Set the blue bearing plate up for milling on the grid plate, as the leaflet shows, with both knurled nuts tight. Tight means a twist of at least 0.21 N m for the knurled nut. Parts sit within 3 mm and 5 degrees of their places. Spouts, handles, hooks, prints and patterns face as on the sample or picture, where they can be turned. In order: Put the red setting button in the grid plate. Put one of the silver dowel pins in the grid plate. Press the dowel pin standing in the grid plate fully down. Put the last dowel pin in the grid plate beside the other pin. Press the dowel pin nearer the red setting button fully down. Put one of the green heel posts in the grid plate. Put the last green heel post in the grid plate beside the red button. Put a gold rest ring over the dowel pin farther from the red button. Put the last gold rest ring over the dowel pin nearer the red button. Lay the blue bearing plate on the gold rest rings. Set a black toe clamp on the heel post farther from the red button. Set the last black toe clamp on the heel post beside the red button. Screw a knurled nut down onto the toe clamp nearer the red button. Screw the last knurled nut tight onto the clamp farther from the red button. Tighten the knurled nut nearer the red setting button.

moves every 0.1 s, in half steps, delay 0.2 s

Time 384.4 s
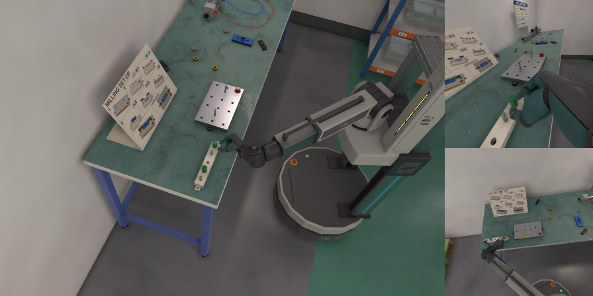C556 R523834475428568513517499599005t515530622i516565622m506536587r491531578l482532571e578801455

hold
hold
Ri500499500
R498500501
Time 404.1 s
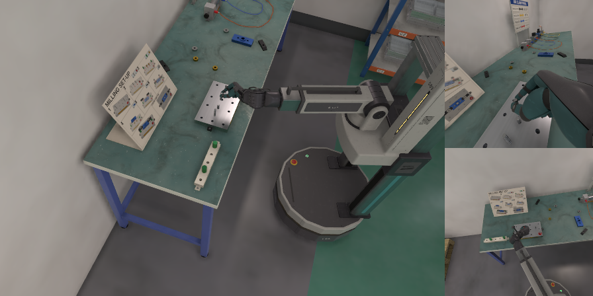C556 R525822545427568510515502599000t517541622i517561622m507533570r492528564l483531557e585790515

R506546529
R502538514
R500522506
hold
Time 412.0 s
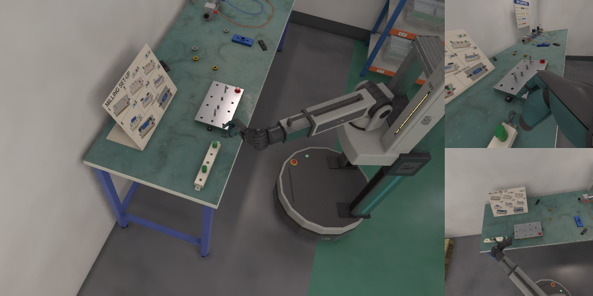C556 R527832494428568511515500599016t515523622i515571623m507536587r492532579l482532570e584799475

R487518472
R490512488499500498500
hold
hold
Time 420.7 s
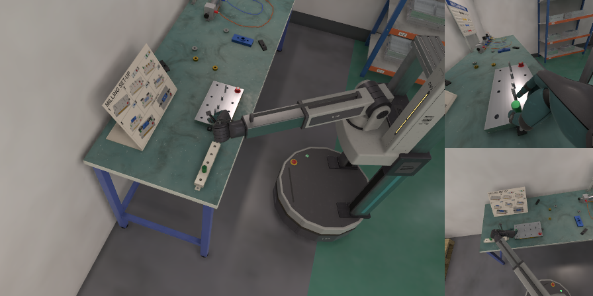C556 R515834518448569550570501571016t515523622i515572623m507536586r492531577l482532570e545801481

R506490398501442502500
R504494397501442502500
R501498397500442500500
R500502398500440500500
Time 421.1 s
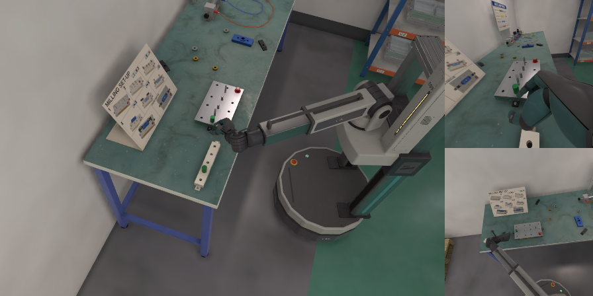C556 R515830496432569526536500593016t515523622i515572623m507537586r491531579l482532570e562797469

R498506399500442500500
R497508403498444501500
R494510413498448501500
R492514426498456501500
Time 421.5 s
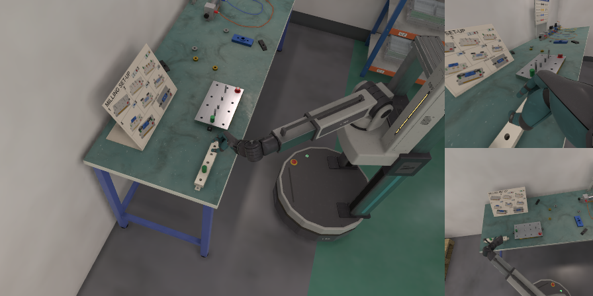C556 R515831472428569495493500600016t515523622i515572623m507537586r491531579l482532570e576797461

R489516444498468501500
R487518463500482500500
R490514482
hold
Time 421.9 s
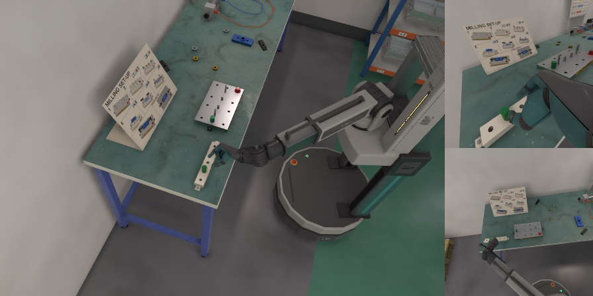C556 R514834456432569475465500594016t515523622i515572623m507537586r491531579l482532570e581800458

R498502501
hold
hold
R489510499
R475526495
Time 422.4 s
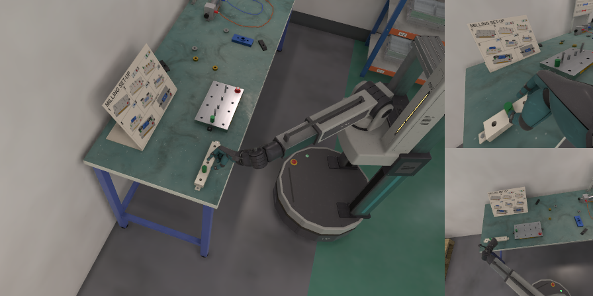C556 R513835454432569474464500593016t515523622i515572623m507537586r491531579l482532570e581801456

R469530492
R474526494
R485516497
R494506500
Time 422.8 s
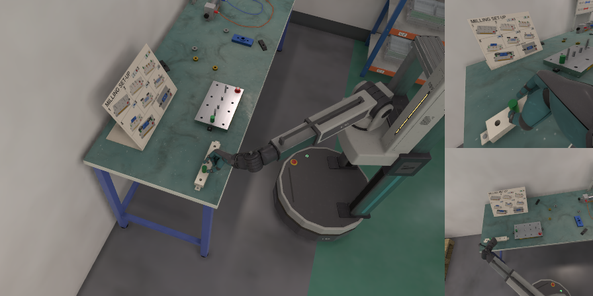C556 R508840453432569474464500593016t515523622i515572623m507537586r491531579l482532570e576805455

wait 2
R498500501t500502500i500496500
Rt500506500i500493499
Rt500509500i501490499
Rt500511500i501490499
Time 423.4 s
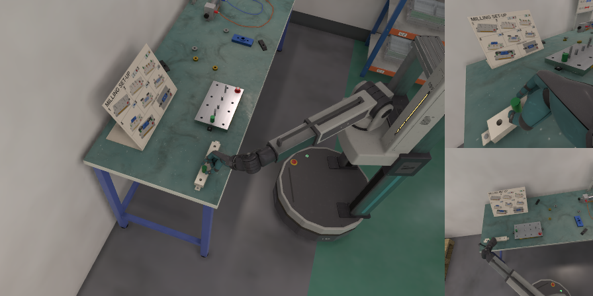C556 R507842452432569474464500593015t515523622i515571623m507537586r491531579l482532570e574807454

Rt500501499i500501500r500500499
Rt501506497i501494499m500499498r500499497l501500499
Rt501513494i502487497m500498496r501499496l501499496
Rt502515494i503484496m500498496r500499496l502499496
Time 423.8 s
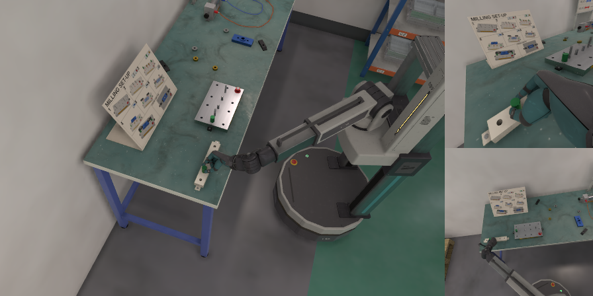C556 R507842452432569474464500593006t515530623i515564623m507537586r491531579l482532570e574807454

R498500501t502517494i503483495m500498496r500499496l502499496
Rt502517495i503482495m500498496r500499496l502500496
R498498501m500499496r500499496l501499496
R500490503i502483495m500499496r500499496l501499496
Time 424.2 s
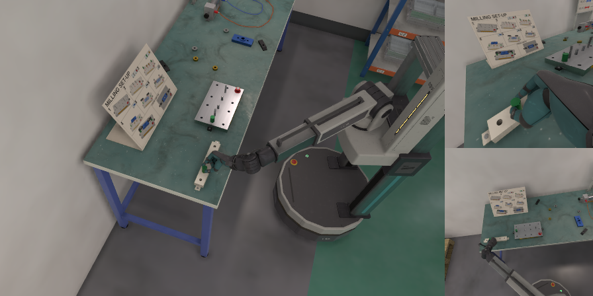C556 R507842452432569474464500593003t515531621i517563622m507534582r491530575l483531566e574807454

R500480503m500499496r500499496l500499496
R500472503m500499496r500499496
R498466507m500499496r500499496
R493466532498498501500t503518494m500499496r500499496l500501499
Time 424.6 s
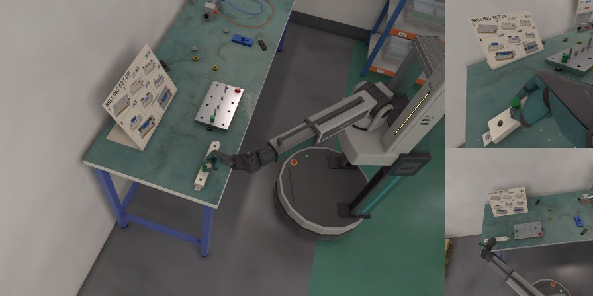C556 R507840452432569474464500593002t515531622i517563622m507533577r492529571l484530560e574805454

R489470562
R487476587500496500500m500500497r500500497l500501499
R484482605500496500500
R483486614500496500500
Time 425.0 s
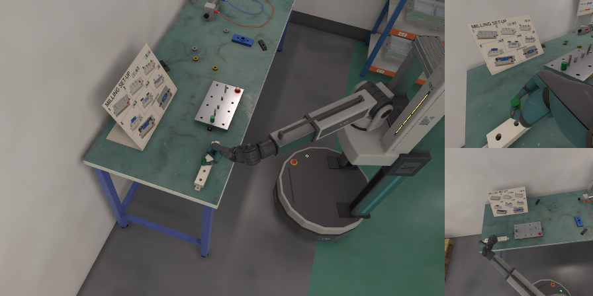C556 R506833459432568473463500593001t515531622i517563622m507532573r492528567l483530558e574799460

R482488615t503517494m500501499r500501497
R482490615500498500500
R485492615500496500500
R488492615501496502500
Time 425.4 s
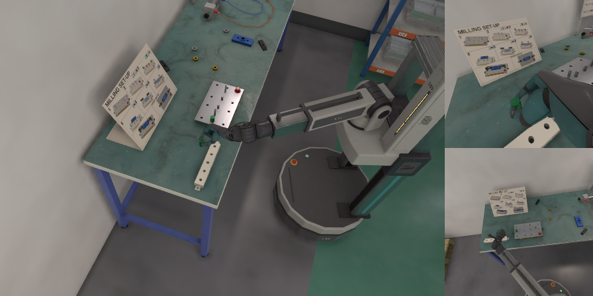C556 R502830483433569471460500592002t515531622i517563622m507532571r492528565l483531557e572797482

R488494615501498502500
R488494615500498500500
R488494615500498500500
R490496616500498500500
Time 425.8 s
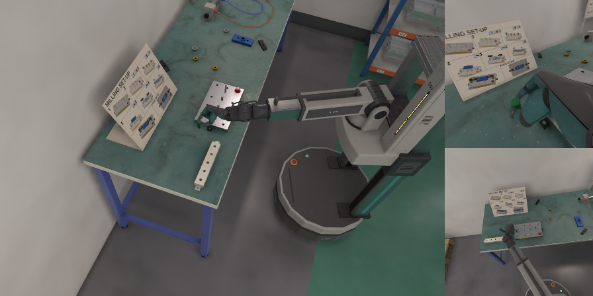C556 R499828508434568469457500590002t516531622i517563622m507533570r492529564l483531556e571795504

R493496616500496500500
R496496616
R500498615503498500500
R508498614503498500500
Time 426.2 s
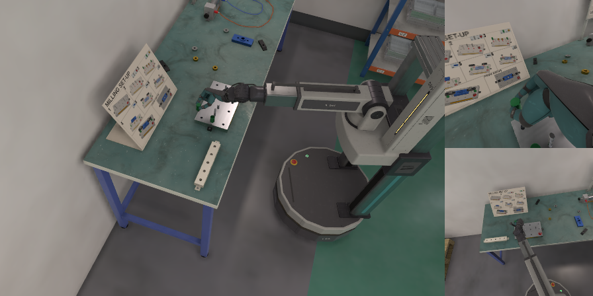C556 R497827533435568466454501589002t516531622i517563622m507533570r492529564l483531556e569794527

R515498613500498500500
R525500610500496500500
R539502605
R561506590500498500500
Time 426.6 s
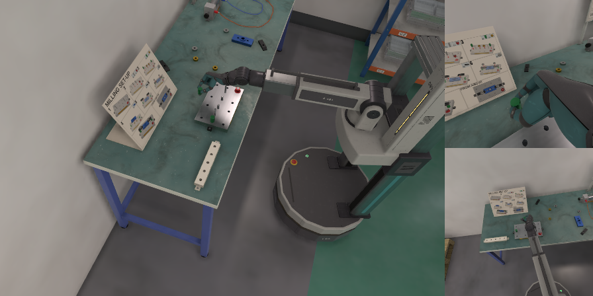C556 R499827558436569465452500588002t516531622i517563622m507533570r492529564l483531556e571794549

R581510571500498500500
R592512543502498499500
R589514519502496499500
R579518504
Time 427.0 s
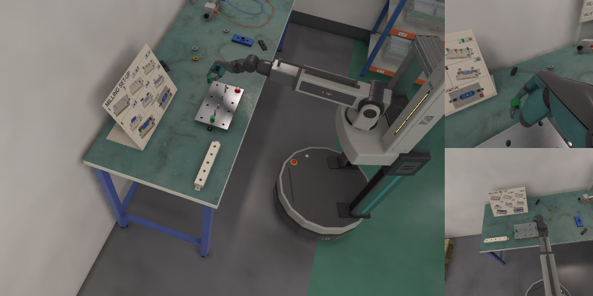C556 R512828578437568463450500587002t516531622i517563622m507533570r492529564l483531556e583795566

R564522498
R544526497t504517494
R526524496
R512516498
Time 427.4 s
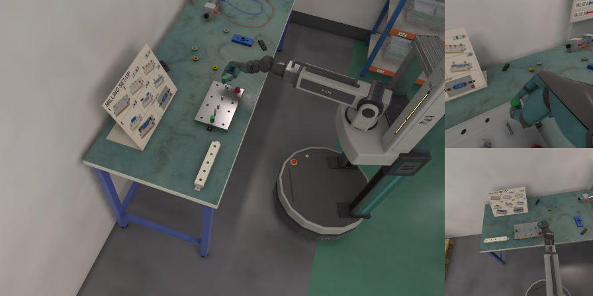C556 R530832581437568462448500586002t516531622i517563622m507533570r492529564l483531556e600798567

hold
R498500501499498498500
hold
hold
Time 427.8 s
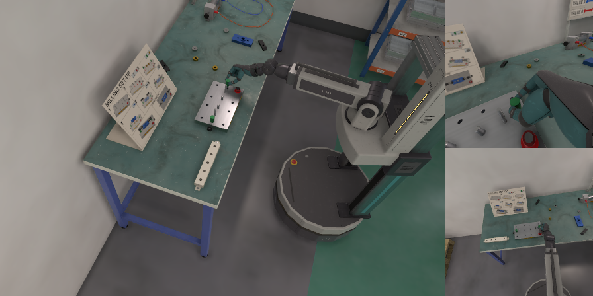C556 R534835580438569462448500586002t517531622i517563622m507533570r492529564l483531556e604801566

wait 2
R499502498
Rt501518493
R499500498
hold
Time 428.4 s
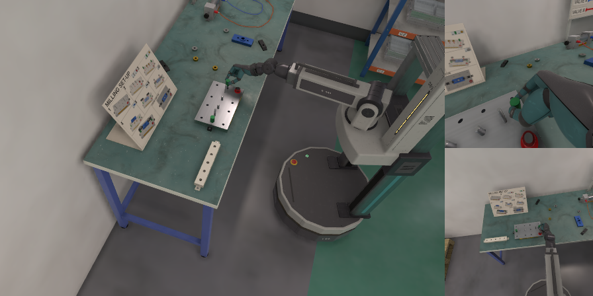C556 R534835580438569462448501585002t518531622i517563622m507533570r492529564l483531556e604801567

hold
hold
R497504500504500499500
R499508498507500499500
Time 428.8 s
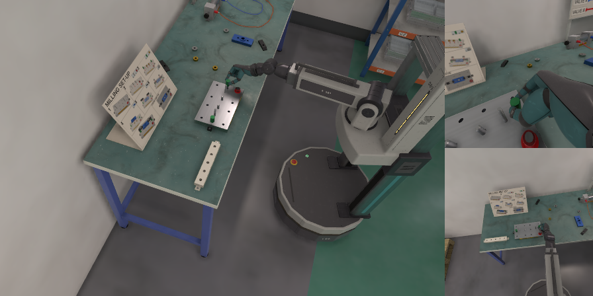C556 R534835580438569462448501585002t517531622i517563622m507533570r492529564l483531556e604801566

R499510498504500499500
R499510498
R497510500
R498512501t501517494
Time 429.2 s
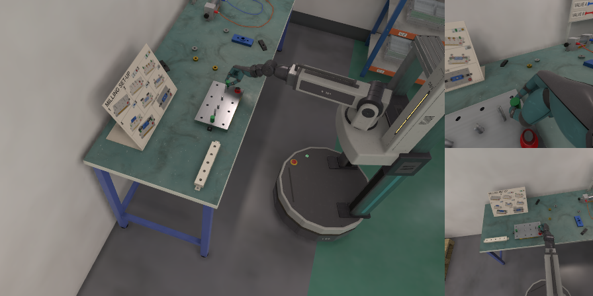C556 R534837580439570464448498585002t517531622i517563622m507533570r492529564l483531556e604802566

R498512501
R500510500
R500510500
R498510501
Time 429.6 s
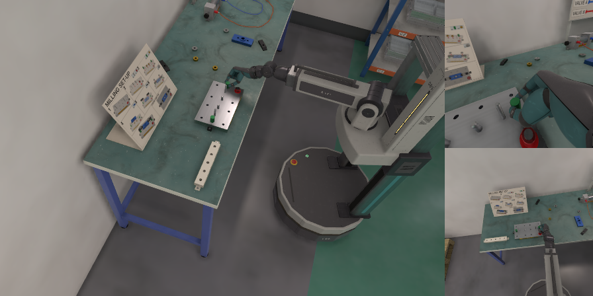C556 R533839580439570464448498585002t517531622i517563622m507533570r492529564l483531556e604804566

R497506500
hold
hold
R498504501t501513496i501487497
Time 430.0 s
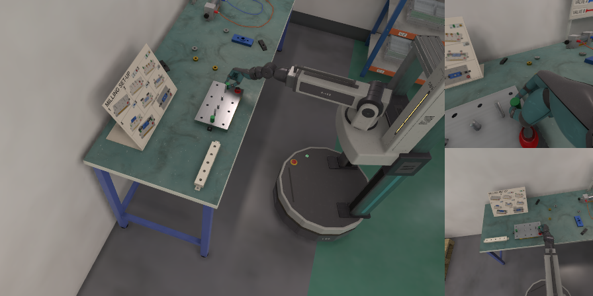C556 R534841580439570464448498585002t517531622i517563622m507533570r492529564l483531556e604805566

Rt500504499i500496499r500500499
R497504500t500499500i501500500r500500499
R497504500i501500500r499500500
Ri500501500r499500500
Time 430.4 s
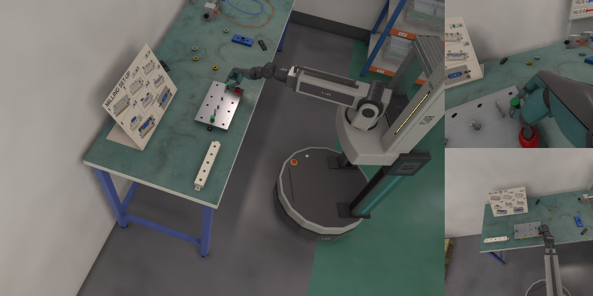C556 R534841580439570464448498585003t517530622i516564623m507533570r492529564l483531556e604805566

Rt500499500r500500499
Rt500497500i500503500r500500499
Rt500496500i500504500
Rm500500502r500500501l500500502
R498490501t499496500i499504500m500500506r500501507l500500506
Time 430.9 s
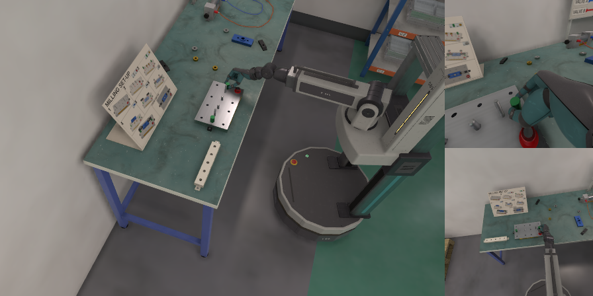C556 R534841580439570464448498585006t517528622i517566623m507533570r492529565l483531557e604806566

R498470501t499495500i499507500m500500509r500501506l500499507
R497460515502508499500m500502508l500501507
R495466544500524497500t499497500i499503500m500501505r500501503l500501504
R491480573500538497500m500501503r499501503
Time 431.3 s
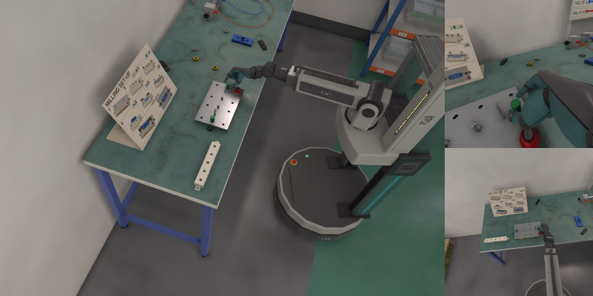C556 R533838580439570464448498585014t516523622i516571623m507533576r492529570l483530561e604803566

R488494597500550494500t499499500m500501503r499501503l500501502
R483506606500554494500m500501503r499501503l500501502
R477518603500552497500m500501503r500501503l500501502
R473528589500548497500m500501503l500501502
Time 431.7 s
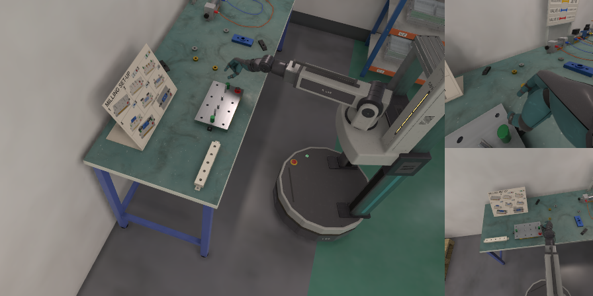C556 R532833595434573481472499596019t516520622i515575623m507534581r491531574l482531565e598798569

R470536567499542496500m499501503r500500502l500500504
R471538546500530497500m499501503
R474536525502518499500
R482526510m500501501
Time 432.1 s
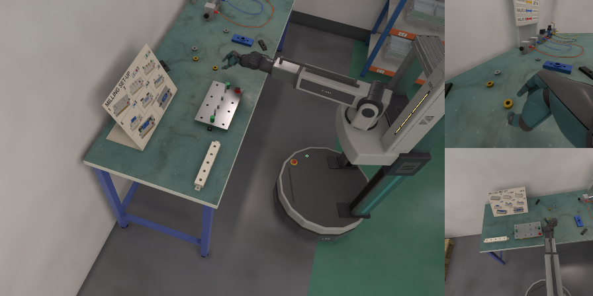C556 R527839615433574504506500600020t515520622i515575623m507535585r491531577l482532568e584802575

R493512504
hold
hold
hold
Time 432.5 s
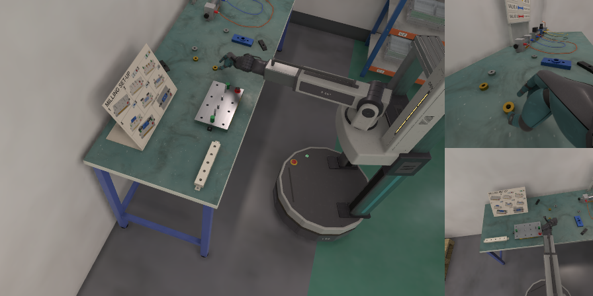C556 R523844619434574510514500599020t515520622i515575623m506536587r491531578l482532570e578806577

R484518503499500498500
R471532503
R470532505
R477524504
R488514502
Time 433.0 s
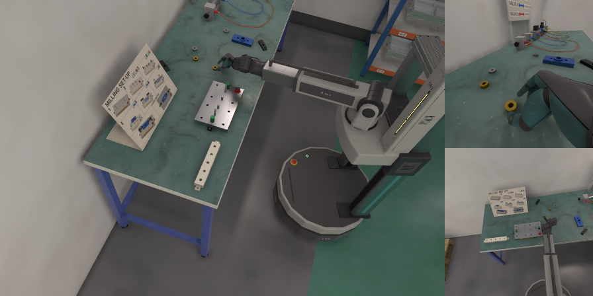C556 R520848619434575509514500599020t515520622i515575623m506536587r491531579l482532570e575809577

hold
hold
hold
R497502500t500502500i500501500
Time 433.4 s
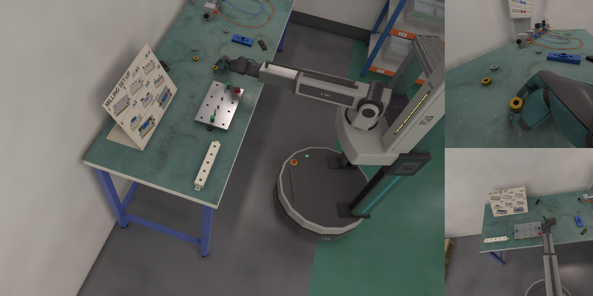C556 R517851620434575509514500599020t515520622i515575623m506536587r491531579l482532570e572812578

Rt500505500i500497500
Rt500508500i500493500
R498502501t499511500i500490500
Rt499511500i500491500
Rt499510500i501491499
Rt499502499i501497500r500500499
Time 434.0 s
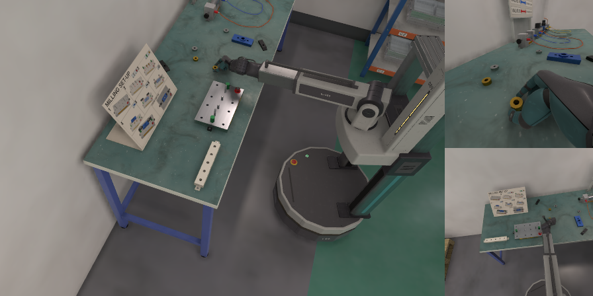C556 R517851620434575509514500599010t516527622i515569623m506536587r491531579l482532570e571812578

Rt499507496i501492498m500499496r500499496l501500498
Rt500513494i502486497m500498496l502499496
Rt499509496i501491498m500498496r500499496
Rt499505498i501496499m500498496r500499496l501499496
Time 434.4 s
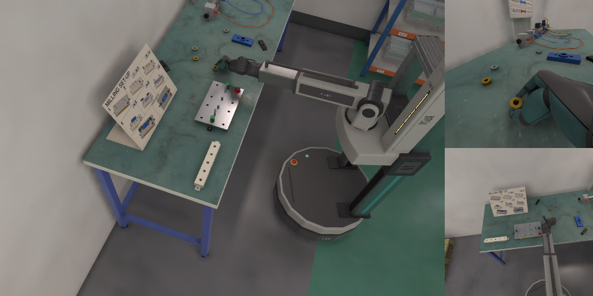C556 R517851620434575509514500599008t517529622i515567623m506536586r491531578l482532570e572812578

R498494501m500498496r500499496l501499496
R499482498t499505499m501499496r500499496
R501456492t500505499m501499496r500499496l501500497
R500434482t501505499m500499496r500499496
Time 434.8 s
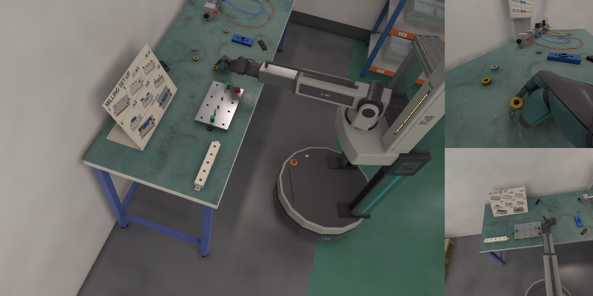C556 R517851620434575509514500599006t516529621i516567622m506534581r491530573l483531564e571812578

R501422457i500494499m500499496r500499496
R503422432t502507498i500492499m500499496r500500496l500501498
R503434411t502509498i501491499m500500496r500500496
R504450400t502511497i502489498m500500497r500500496l500500498
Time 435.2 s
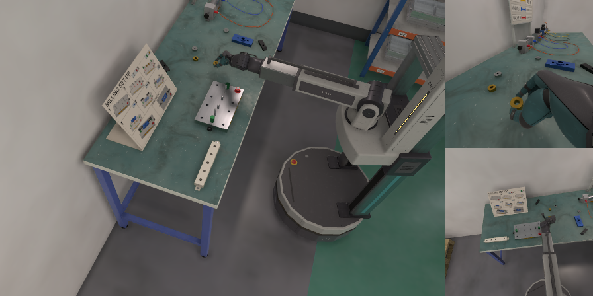C556 R517838615435575509514500599006t515529621i516567622m507533576r492529570l483530561e572801574

R505464394t502512496i502488497m500500497r500500496
R505474391t502513496i502486497l501500499
R504484387m500500498r500500497
R504494387t501513496
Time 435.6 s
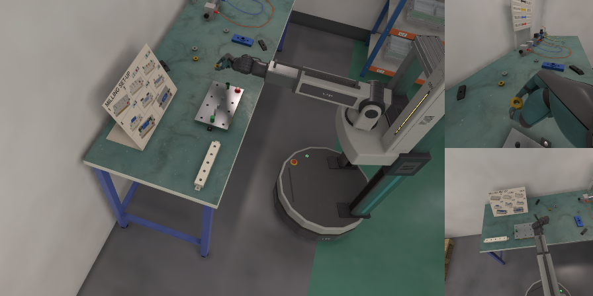C556 R519826594435575510515500599005t516530621i516566623m507532572r492529566l483531558e574791555

R504504387
R504510387497500500500
R503520395
R502528407
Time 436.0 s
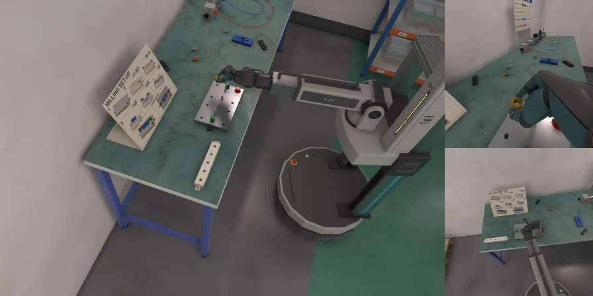C556 R520823569434575510515500599005t516530621i516566623m507532570r492529565l483531557e577789534

R502536425
R502540443
R500540466
R500534484
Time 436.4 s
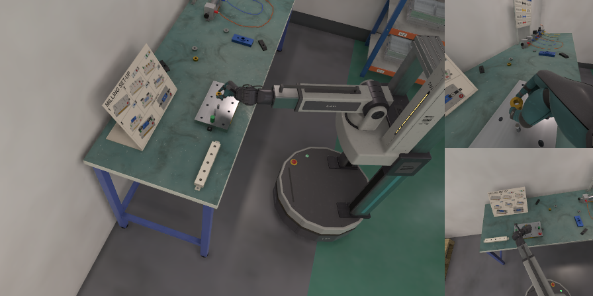C556 R521829548434575510515500599005t516530621i516566623m507532570r492528565l483531557e577793518

R500520494t502510497i501489498
Rt502506498i500494499
R498500501t502504499i500495499
Rt501504499m500500502r500501499l500500502
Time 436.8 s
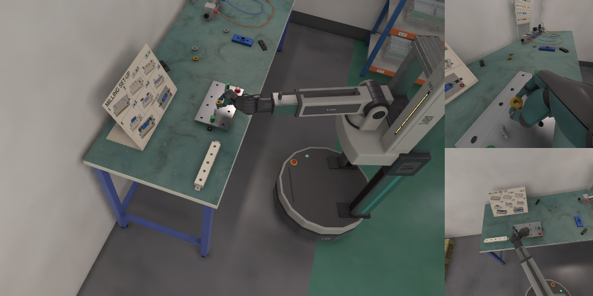C556 R522836543434575510515500599005t516530621i516567623m507532570r492528565l483531557e578799513

Rm500500503
R500504503500500497500t500505499r500501500l501500503
R498510501
R498512501500500497500
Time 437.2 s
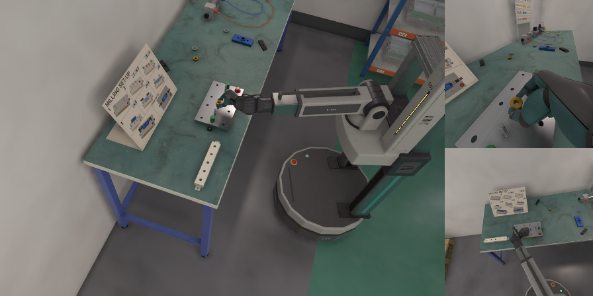C556 R521836543434575509515500599006t517529622i515567623m507532572r492529565l483531557e578799513

R498510501
R498510501
R498510501
R498512501
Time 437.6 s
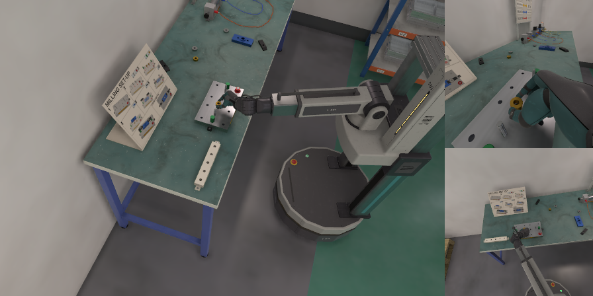C556 R521838543436576510515500599006t517529622i515567623m507532573r492530566l483531559e577800513

R498512501
R498510501
R500510500
R500510500
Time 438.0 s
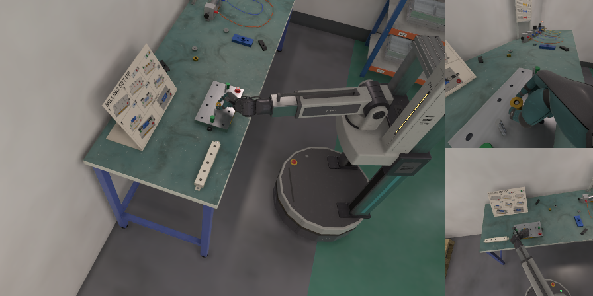C556 R521841543436576510515500599006t517529622i515567623m507532573r492530566l483531559e577802513

R498510501
R498510501
R498510501
hold
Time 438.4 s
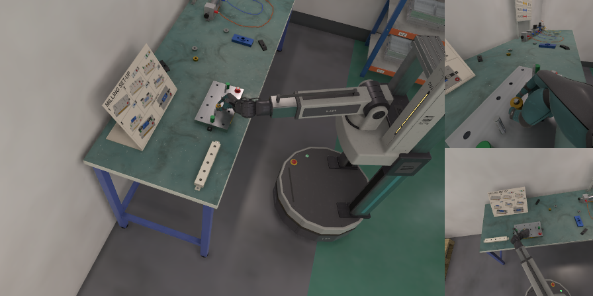C556 R522843543436576510515500599006t517529622i515567623m507532573r492530566l483531559e577804513

R498502501
hold
hold
R498502501t500502500i500497500r499500500l500500501
Rt501500500i500501500r500500501l501500500
